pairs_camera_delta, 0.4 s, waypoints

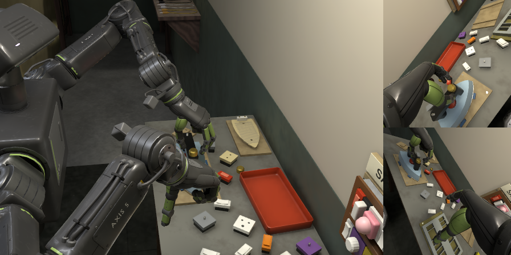R -5 151 807, -3 83 55, 72 -37 59, 96, tips 15 -12 123, 23 106 124, 6 106 125, -10 40 66, -21 39 60. L 4 50 1093, -3 83 55, -98 -14 17, 37, tips 15 -21 124, 24 -73 126, 6 -73 125, -10 -40 66, -21 -40 59. Base. Camera 782, 3 -84 -55

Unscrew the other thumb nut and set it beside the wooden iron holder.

R: position x=+0 y=+0 z=+0 thumb thumb_x=+0 thumb_y=+0 thumb_z=+0 index index_x=+0 index_y=+0 index_z=+0 middle middle_x=+0 middle_y=+0 middle_z=+0 ring ring_x=+0 ring_y=+0 ring_z=+0 little little_x=+0 little_y=+0 little_z=+0 | L: position x=+0 y=+1 z=+1 rotation rx=-1.2 ry=+34.4 rz=+22.6 grip=-1 thumb thumb_x=+0 thumb_y=+0 thumb_z=+0 index index_x=+0 index_y=+0 index_z=-1 middle middle_x=+0 middle_y=+0 middle_z=+0 ring ring_x=+0 ring_y=+0 ring_z=+0 little little_x=+0 little_y=+0 little_z=+0 | base forward=+0 left=+0 turn_left=+0.0
